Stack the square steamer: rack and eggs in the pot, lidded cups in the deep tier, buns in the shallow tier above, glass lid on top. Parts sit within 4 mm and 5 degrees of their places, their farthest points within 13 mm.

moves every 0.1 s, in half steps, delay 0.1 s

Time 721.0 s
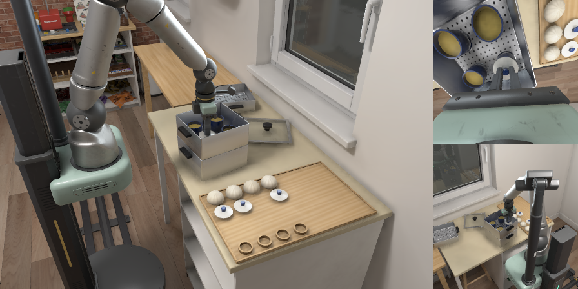C534 R490672525500600500525500403015e433547499

hold
R500500500498500499517
hold
R500500500500500500500
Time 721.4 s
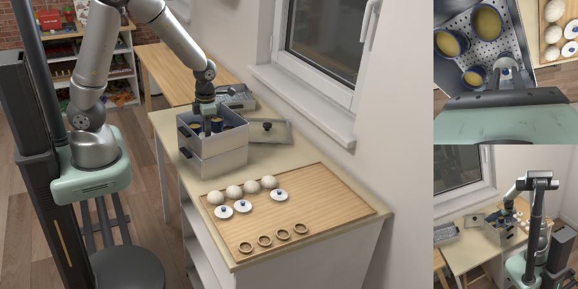C534 R490672525500600500525499403032e434547499

hold
R501486498
R503462499
R516446490
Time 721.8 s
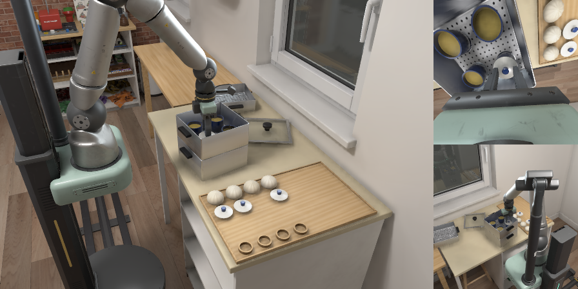C534 R490670524500600500525500403032e433547499

R540442473
R563456458
R578480447
R584502444
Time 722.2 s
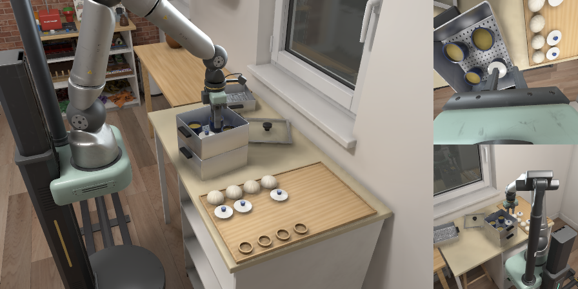C534 R503659516500600500525500403032e433546496

R584516444
R583522445
R582524447
R581526445
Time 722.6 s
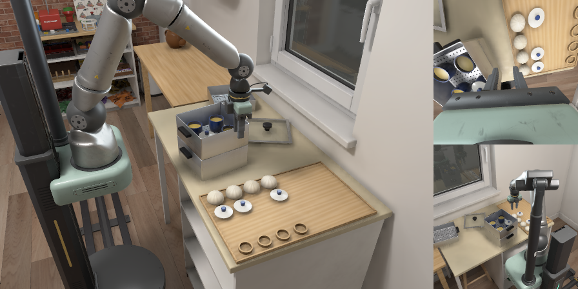C534 R519663505500600500525500403032e444552493

R580530446
R579538450
R574548450e565556468
R567558455
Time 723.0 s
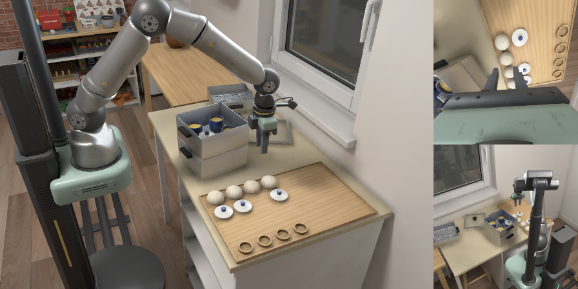C534 R539672492500600500525500403032e463565485

R560570461
R547578470
R533582479
R520574487
